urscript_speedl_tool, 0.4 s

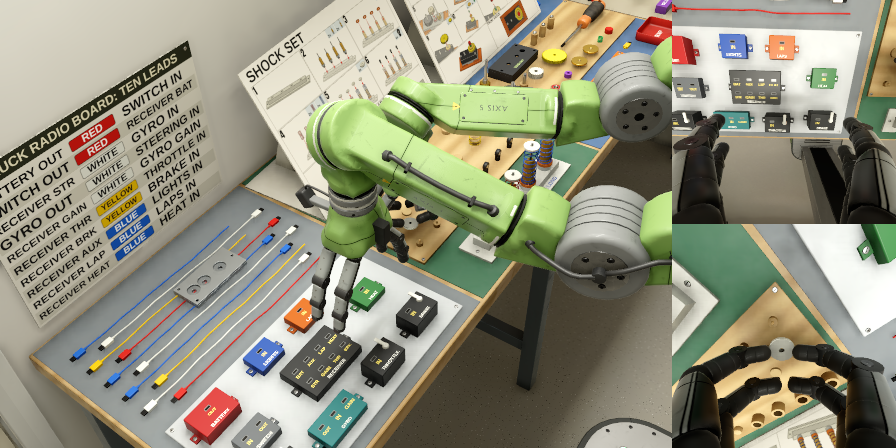R 47 876 930, -4 99 14, -98 -1 -21, 20, tips 19 -20 131, 18 16 131, -18 11 128, -18 -10 128. L -29 759 680, 0 100 0, 61 0 79, 126, tips 18 74 147, 18 -74 147, -18 -74 147, -18 74 147. Base. Camera 910, -6 69 72, 100 8 0

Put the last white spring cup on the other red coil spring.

speedl(in_tool([0.009, -0.197, -0.130, 0.02, -0.01, 0.12]), a=5) # right
rq_move(245) # right
set_thumb([0.000, 0.000, 0.000]) # right
set_index([0.000, 0.000, 0.000]) # right
set_middle([0.000, 0.000, 0.000]) # right
set_ring([0.000, 0.000, 0.000]) # right
speedl(in_tool([0.000, 0.000, 0.000, 0.00, 0.00, 0.00]), a=5) # left
rq_move(0) # left
set_thumb([0.000, 0.000, 0.000]) # left
set_index([0.000, 0.000, 0.000]) # left
set_middle([0.000, 0.000, 0.000]) # left
set_ring([0.000, 0.000, 0.000]) # left
set_base([0.000, 0.000, 0.000])
